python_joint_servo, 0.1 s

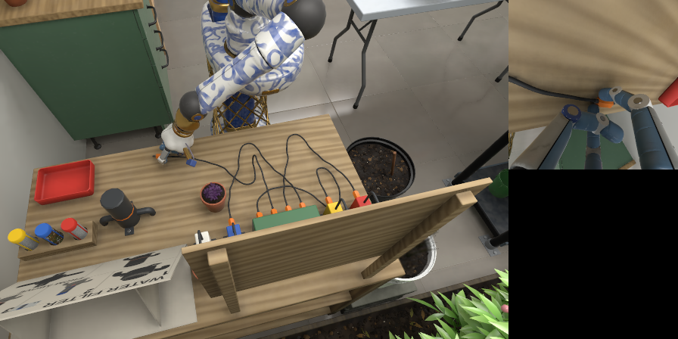R joints -15 66 -60 118 68 27 20, 363 -327 11, -12 -44 -89, -21 -86 46, 26, tips 0 28 102, 15 9 146, -15 9 146. Torso joints 538. Base. Camera 955 -206 818, -51 13 -85, 25 97 0
arm.servo_j([-0.262, 1.146, -1.052, 2.066, 1.187, 0.475, 0.343])
arm.gripper.move(0.026)
arm.move_thumb(0.000, 0.028, 0.102)
arm.move_index(0.015, 0.009, 0.146)
arm.move_middle(-0.015, 0.009, 0.146)
torso.move(0.538)
base.move(0.000, 0.000, 0.000)

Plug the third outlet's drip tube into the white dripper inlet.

arm.gripper.move(0.005)
arm.move_thumb(0.000, 0.028, 0.101)
arm.move_index(0.000, 0.000, 0.137)
arm.move_middle(0.000, 0.000, 0.137)
